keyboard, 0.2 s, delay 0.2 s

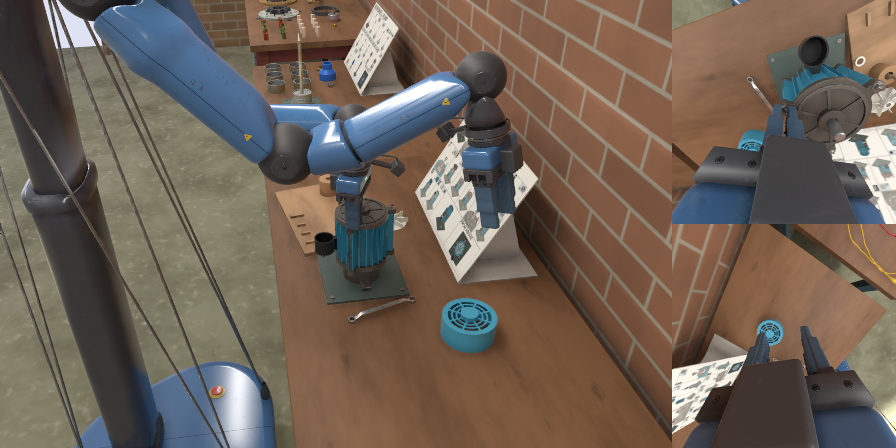R 252 540 848, 20 97 -17, -64 0 -77, 46. L 23 710 1092, 0 100 0, 29 0 96, 8. Base. Camera 906, -1 55 84, 100 2 0

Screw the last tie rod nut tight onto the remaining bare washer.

L> q2 z15
